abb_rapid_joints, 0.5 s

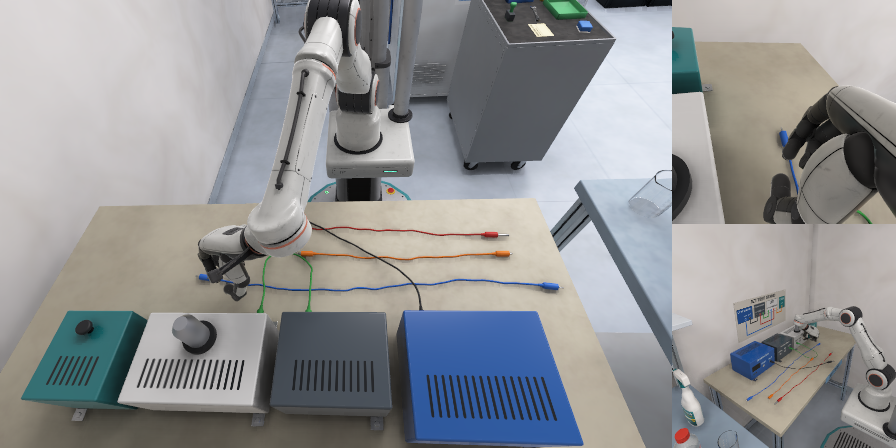R joints 12 33 82 -70 87 116, 664 -305 924, 28 -24 -93, -64 -77 0, 9, tips 24 45 155, 25 89 157, 9 62 105, -14 57 94, -30 56 84. Torso joints 427. Base. Camera 955 -2 1564, -58 -7 -81, -3 100 -6
MoveAbsJ [12.1,32.7,81.7,-69.9,86.9,115.9], vmax, fine, tool0;
g_MoveTo 9.0;
Set_thumb [24.3,45.1,154.7];
Set_index [24.9,89.1,156.5];
Set_middle [8.8,61.7,105.1];
Set_ring [-14.0,57.3,93.7];
Set_little [-30.2,55.9,84.2];
Set_torso [426.8];
Set_base [0.0,0.0,0.0];

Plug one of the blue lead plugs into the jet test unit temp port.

MoveAbsJ [16.2,41.8,67.9,-73.2,105.7,116.7], vmax, fine, tool0;
g_MoveTo 8.3;
Set_thumb [24.3,44.6,154.2];
Set_index [25.0,88.8,156.3];
Set_middle [8.6,61.5,105.0];
Set_ring [-14.0,57.4,93.1];
Set_little [-30.1,55.9,84.2];
Set_base [0.1,0.0,0.0];
